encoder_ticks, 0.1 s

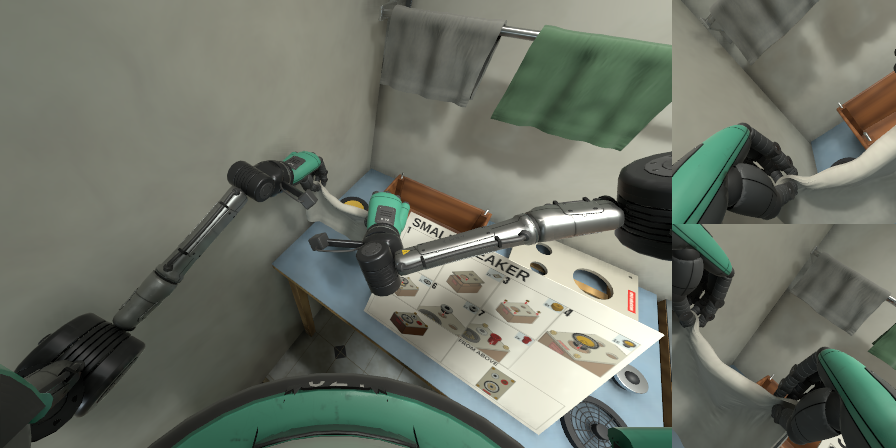R joints 80 34 -117 122 -1 -99 119, 457 -101 239, 54 -11 -83, 81 -22 55, 1, tips 16 41 123, 20 58 125, 4 57 124, -12 53 120, -27 54 109. L joints 26 24 -33 101 28 -46 7, 560 36 243, 35 -21 -91, -78 48 -41, 1, tips 16 -40 124, 23 -55 126, 4 -56 125, -12 -54 120, -28 -51 109. Torso joints 392. Base. Head 0 50. Camera 83 -11 669, 63 0 -77, 0 -100 -1
2960,2438,720,3435,2035,924,3396,1,16,41,123,20,58,125,4,57,124,-12,53,120,-27,54,109,2339,2323,1668,3196,2367,1521,2126,1,16,-40,124,23,-55,126,4,-56,125,-12,-54,120,-28,-51,109,392,0,0,2048,2047,2616

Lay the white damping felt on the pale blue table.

2919,2423,706,3389,1999,941,3418,0,18,63,112,20,43,120,4,50,121,-12,54,120,-27,54,109,2321,2315,1656,3157,2356,1572,2115,0,18,-66,111,20,-39,119,4,-49,122,-12,-54,120,-27,-51,109,392,0,0,2048,2047,2616
